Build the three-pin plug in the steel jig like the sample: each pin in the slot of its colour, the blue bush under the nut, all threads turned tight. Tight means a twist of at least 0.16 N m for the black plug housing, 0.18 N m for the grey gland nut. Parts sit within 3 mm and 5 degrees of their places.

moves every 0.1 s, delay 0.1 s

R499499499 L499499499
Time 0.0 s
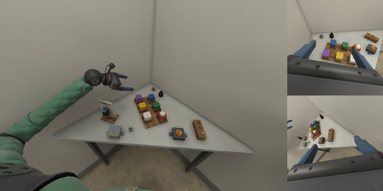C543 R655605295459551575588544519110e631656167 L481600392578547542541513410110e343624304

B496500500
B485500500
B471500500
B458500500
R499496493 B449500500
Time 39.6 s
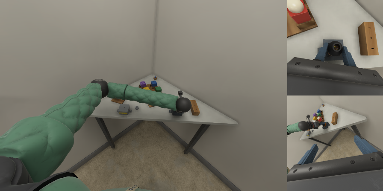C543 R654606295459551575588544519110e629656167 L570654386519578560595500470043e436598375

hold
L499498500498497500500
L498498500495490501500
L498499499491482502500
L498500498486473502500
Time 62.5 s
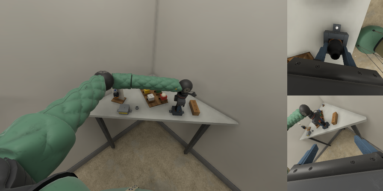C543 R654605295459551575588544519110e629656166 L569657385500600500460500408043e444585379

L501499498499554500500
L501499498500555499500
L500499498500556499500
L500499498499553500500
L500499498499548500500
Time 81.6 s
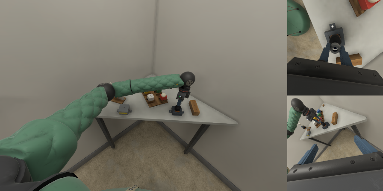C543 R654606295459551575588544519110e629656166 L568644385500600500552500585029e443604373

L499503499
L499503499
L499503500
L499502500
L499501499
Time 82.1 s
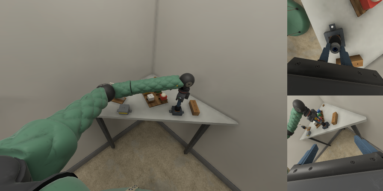C543 R654606295459551575588544519110e629656166 L569647385500600500552500585029e443605372

hold
L499500499
L499501499
hold
L499499499
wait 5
L499499499500513500500
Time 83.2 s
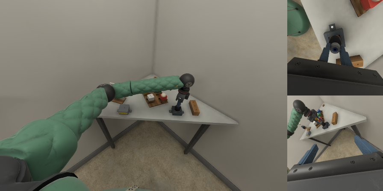C543 R654606295459551575588544519110e629656166 L569647385500600500552500585029e443605372

L499500499500528500500
L499500499500541500500
L499500499500550500500
L499500499500554500500
L499500499500557500500
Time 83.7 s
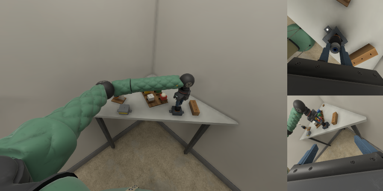C543 R654606295459551575588544519110e629656166 L569647385500600500594500535029e443598375

L499500499500555500500
L498500499500556500500
L498500499500555500500
L498500499500555500500
L498500499500554500500
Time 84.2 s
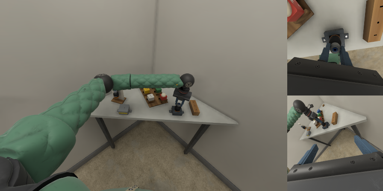C543 R654606295459551575588544519110e629656166 L569647385500600500578500437029e442589378

L498500499500556500500
L498500499500556500500
L498500499500556500500
L498500499500555500500
L498500499500555500500
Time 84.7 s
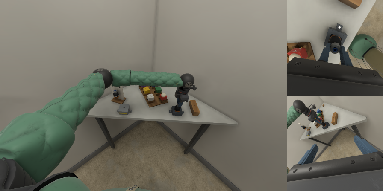C543 R654606295459551575588544519110e629656166 L569647385500600500485500401029e442582380

L498500499500555500500
L498500499500555500500
L498500499501556500500
L498500499500556500500
L498500500500555500500
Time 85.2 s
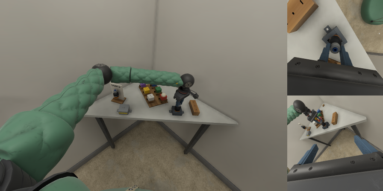C543 R654606295459551575588544519110e629656166 L569647385500600500408501462029e443576381

L499500500500556500500
L499500500501554500500
L499500499501546500500
L499500499500535500500
L499500500500520500500
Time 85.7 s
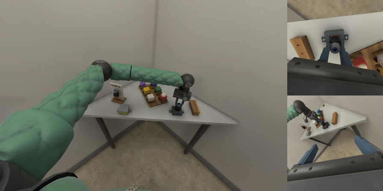C543 R654606295459551575588544519110e629656167 L569647385500600500414500551029e444572382

hold
hold
hold
L499498499500500500500
hold
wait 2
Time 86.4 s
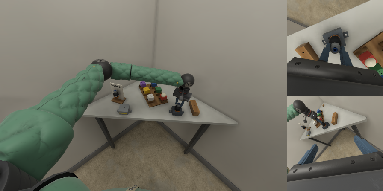C543 R654606295459551575588544519110e629656166 L569647385500600500421500562029e444571381

L499499499500500500510
hold
hold
hold
hold
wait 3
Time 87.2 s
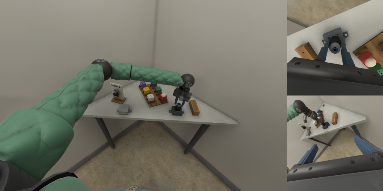C543 R654606294459551575588544519110e629656166 L569647385500600500421500562039e444571381

L499498499500495499500
L498499499501482499500
L498499500501468500500
L499499500500456500500
L499499499500449500500
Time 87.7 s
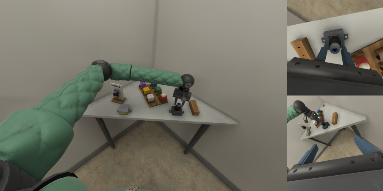C543 R654606294459551575588544519110e629656166 L569647385500600500405500531039e443573381

L499499499500446500500
L499498499500445500500
L499498499500445499500
L499499499500445499500
L498499499500445500500
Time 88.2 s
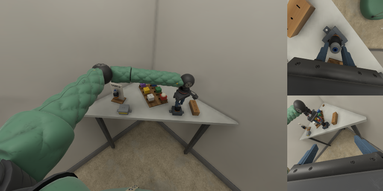C543 R654606294459551575588544519110e629656166 L569647385500600500424500435039e443579380

L499498500500445500500
L499499499500444500500
L499500499500444500500
L499498499501446500500
L499498499500444500500
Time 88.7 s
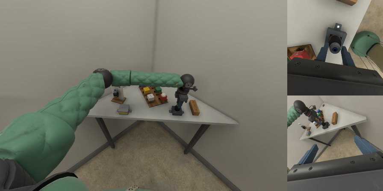C543 R654606294459551575588544519110e629656166 L569648385500600500516500401039e442585379

L499498499500444500500
L498499500500445500500
L499499499500444500500
L499499499501446500500
L499498499501446500500
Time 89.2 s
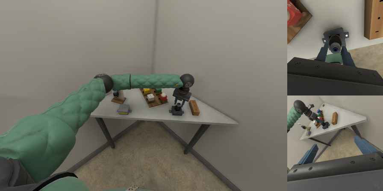C543 R654606294459551575588544519110e629656166 L569647385500600500593500464039e442593376

L499499499500445500500
L499498499500445500500
L499499499500445500500
L499499499500449500500
L499499499500458500500
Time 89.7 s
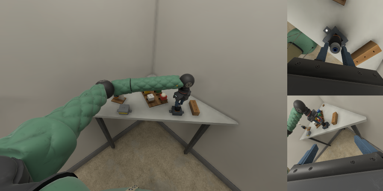C543 R654606294459551575588544519110e629656166 L569648385500600500579500562039e443603373

L499498499500470500484
L499498499501486500500
hold
L499499499500500500500
L499499499500505500500
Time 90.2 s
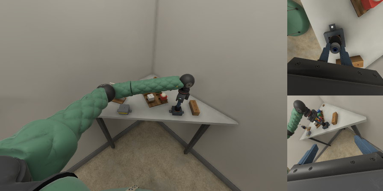C543 R654606295459551575588544519110e629656166 L569647385500600500552500585029e444605372

L499499499500517500492
L499499499500531500500
L499499499500544500500
L499499499500553500500
L499499499500554500500
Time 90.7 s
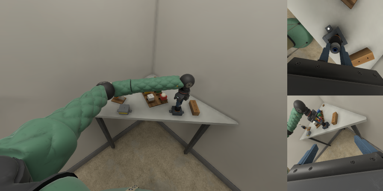C543 R654606295459551575588544519110e629656166 L569648385500600500588500547029e443599375

L498499499500555500500
L498499499500556500500
L499499499500555500500
L499499499500555500500
L499499499499556500500
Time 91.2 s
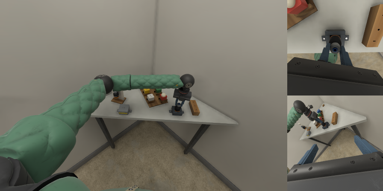C543 R654606295459551575588544519110e629656166 L569648385500600501586500448029e442590378

L498499499500555500500
L498499499500555500500
L498499499500555500500
L499499499500555500500
L499499499500556500500
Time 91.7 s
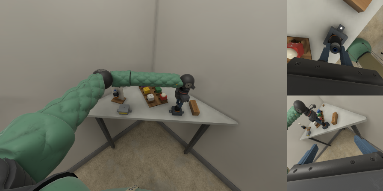C543 R654606295459551575588544519110e629656166 L569648385500600500499500400029e442582379

L498499499500555501500
L498499499500555500500
L498499499500555500500
L498499499500555501500
L499499499500556501500
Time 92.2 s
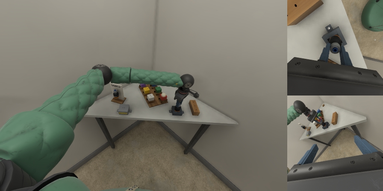C543 R654606294459551575588544519110e629656166 L569648385500600500414501449029e443576381

L499499499500555500500
L499499500500556500500
L498499500500553500500
L499499499500543500500
L499499499501531500500
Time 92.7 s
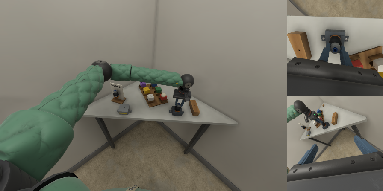C543 R654606295459551575588544519110e629656166 L569648385500600500410501544029e443572381

L499499499501515500500
L499499499500504500500
hold
hold
L499499499500500500510
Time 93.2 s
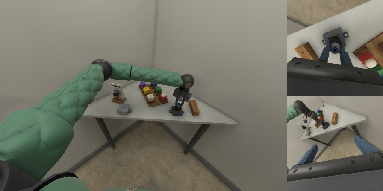C543 R654606295459551575588544519110e629656166 L569648385500600500421500561029e444571381

hold
hold
hold
L498498500500495500500
L498498500500483500500
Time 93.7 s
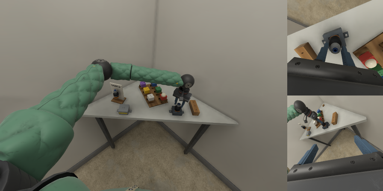C543 R654606294459551575588544519110e629656166 L569648385500600500419500559039e444571381

L499498499500469500500
L499499499500456500500
L499499499500448500500
L499499499501445500500
L499498499501446500500
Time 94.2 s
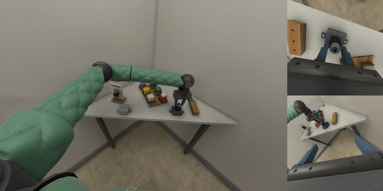C543 R654606294459551575588544519110e629656166 L569648385500600500402500482039e443575381

L499498499500445499500
L499498499500444499500
L498499499500445500500
L499499500500444500500
L499499500500445500500
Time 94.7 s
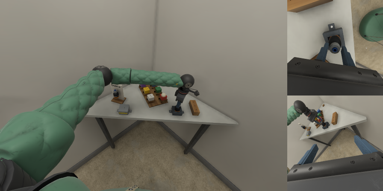C543 R654606294459551575588544519110e629656166 L569648385500600500466500406039e443581380

L499499499500445500500
L499498499501444500500
L499498499501444500500
L498499499500445500500
L499499499500445500500
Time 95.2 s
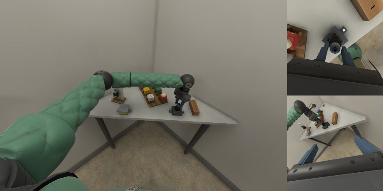C543 R654606294459551575588544519110e629656166 L569648385500600500563500423039e442588378

L499499499500445500500
L499499499500445500500
L499498499501445500500
L499499499501445500500
L499498499500445499500
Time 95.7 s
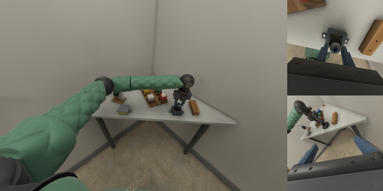C543 R654606294459551575588544519110e629656166 L569648385500600500599500515039e443596375

L499499499500445500500
L499498499500449500500
L499499499500457500500
L499499499500470500484
L499499499500485500500
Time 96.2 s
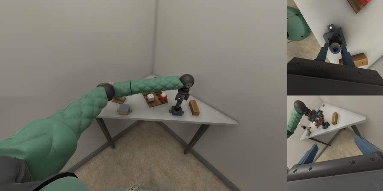C543 R654606295459551575588544519110e629656166 L569648385500600500555500584039e443605372

hold
hold
hold
hold
L499498499500505500492
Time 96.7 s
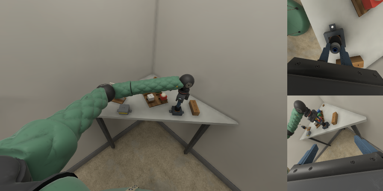C543 R654606295459551575588544519110e629656166 L569648385500600500552500586029e443605372

L499498499500517500500
L499498499500531500500
L499498499500544500500
L499498499500552500500
L499498499500555500500
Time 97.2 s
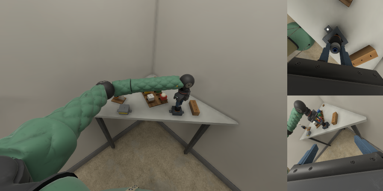C543 R654606294459551575588544519110e629656166 L569648385500600500592500538029e443599375

L498498499500555499500
L498498499500556499500
L499499499500556500500
L499499499500556500500
L499499499500556500500
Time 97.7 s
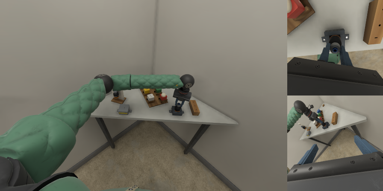C543 R654606294459551575588544519110e629656166 L569648385500600500580500440029e442590378

L499499499500555500500
L499499499500556500500
L499499499500556500500
L499499499499556500500
L499499499499555500500
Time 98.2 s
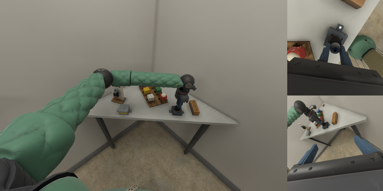C543 R654606294459551575588544519110e629656166 L569648385500600500490500401029e443582379

L499499499500556500500
L498499499500555500500
L498499499500555500500
L499499499500555500500
L499499499500556501500
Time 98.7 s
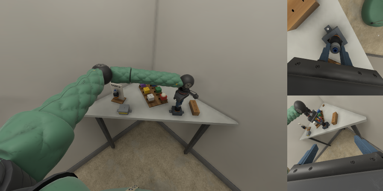C543 R654606294459551575588544519110e629656166 L569648385500600500409501458029e443576381

L499499499500555501500
L498499499500555500500
L498499499500553500500
L498499499500544501500
L499499499500529501500
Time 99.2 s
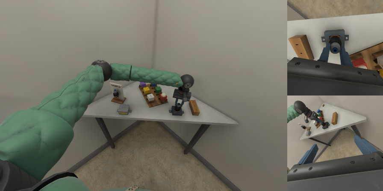C543 R654606294459551575588544519110e629656166 L569648385500600500413500550029e444572381

L499499499500515500500
hold
hold
L498498499500500501510
hold
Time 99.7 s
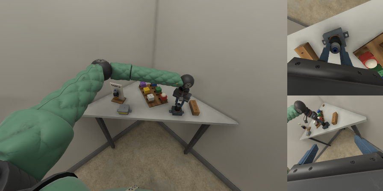C543 R654606294459551575588544519110e629656166 L569648385500600500421500561029e444571381

L498499499500500500500
hold
L499498500500499500500
L499498500500489500500
L499498499500476500500
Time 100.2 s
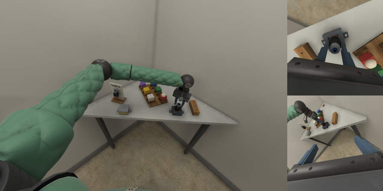C543 R654606294459551575588544519110e629656166 L569648385500600500417500556039e444572381

L499498499500462500500
L499498499500452500500
L499499499500446500500
L499499499500445500500
L499499499501444500500
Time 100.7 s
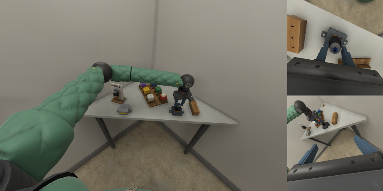C543 R654606294459551575588544519110e629656166 L569648385500600500404500472039e443576381

L499498499501444500500
L499498499500444499500
L498499500500445499500
L498499500500446500500
L499498499500444500500
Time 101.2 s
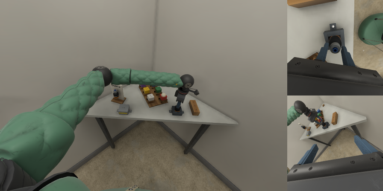C543 R654606294459551575588544519110e629656166 L568648385500600500474500403039e442582380

L499499499500444500500
L499498499501443500500
L499499499500444500500
L499499499500444500500
L499499499500445500500
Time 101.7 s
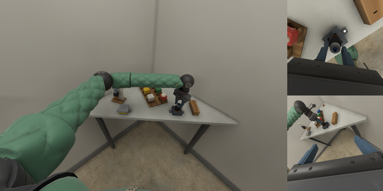C543 R654606294459551575588544519110e629656166 L569648385500600500570500429039e442589378

L499499499500444500500
L499498499501446500500
L499498499501444500500
L499499499500444500500
L499499499500444500500
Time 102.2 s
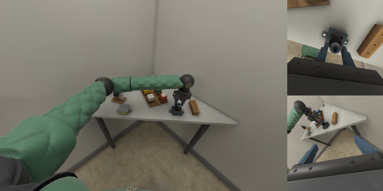C543 R654606294459551575588544519110e629656166 L569648385500600500597500524039e442598375

L499499499500445500500
L499498499500452500500
L499498499500463500484
L499499499500478500500
hold
